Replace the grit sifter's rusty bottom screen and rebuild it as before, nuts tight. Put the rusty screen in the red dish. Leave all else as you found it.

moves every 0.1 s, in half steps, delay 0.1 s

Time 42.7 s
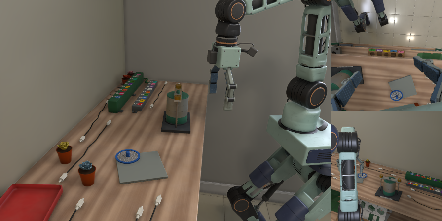C524 R545583462499600500516500401138e624498497

hold
R500496500
R500484500e500484500
R500470500e500468500
R500458500e500458500
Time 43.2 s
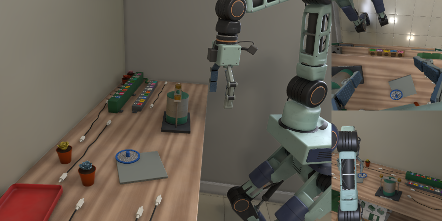C524 R545579462499600500516500401138e624495497

R500448500e501458502
R500450500e501460502
R500458500e500460500
R500462500e499460498
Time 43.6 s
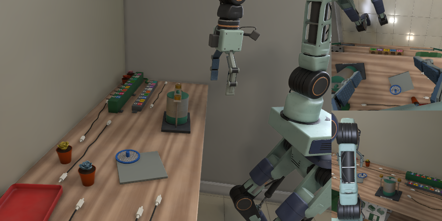C524 R545569462499600500516500401138e625486497

R500462500e500460500
R500462500e500460500
R500462500e500460500
R502460499e500460500
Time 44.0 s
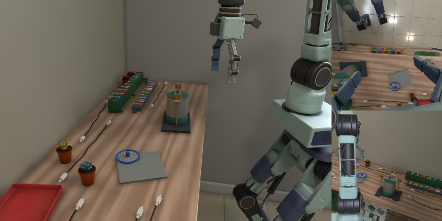C524 R545561461499600500516500401138e624477497

R500458500e500458500
R500466500e499458498
R500480500e499464498
hold
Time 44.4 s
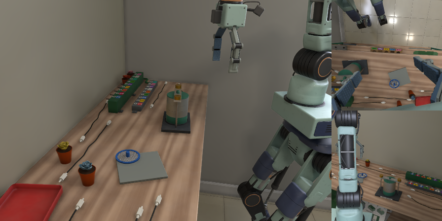C524 R545553462499600500516500401138e624469497

hold
hold
hold
hold
hold
